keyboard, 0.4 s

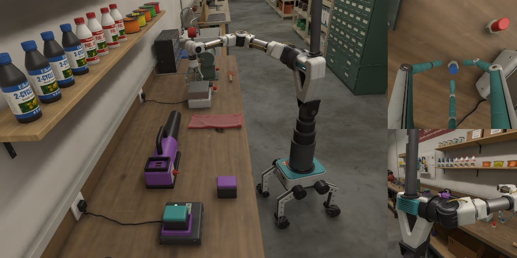R -70 809 1921, 0 100 1, -8 1 -100, 63, tips 0 -38 199, 33 19 199, -33 19 199. Base. Camera 861, -5 53 85, 100 10 0

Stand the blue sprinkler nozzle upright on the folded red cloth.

> f6 s1 x1
